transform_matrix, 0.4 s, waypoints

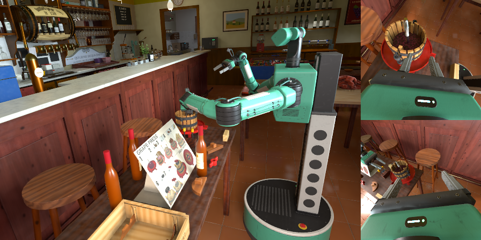R 551 -284 395, 75 49 -45, 57 -82 6, 110. L 623 155 197, 15 -77 -61, -98 -20 0, 46. Base. Camera 158 1475 665, 36 -87 -35, -93 -36 -6
right matrix: 0.334 0.573 0.748 0.551 0.305 -0.817 0.489 -0.284 0.892 0.064 -0.448 0.395; gripper: 0.110
left matrix: 0.126 -0.980 0.154 0.623 -0.602 -0.199 -0.774 0.155 0.789 0.005 -0.615 0.197; gripper: 0.046
base: 0.000 0.000 0.000

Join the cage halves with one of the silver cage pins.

right matrix: 0.415 0.706 0.574 0.633 0.406 -0.708 0.578 -0.169 0.814 -0.007 -0.581 0.365
left matrix: 0.352 -0.796 0.493 0.611 -0.456 -0.606 -0.652 0.222 0.817 0.005 -0.576 0.192
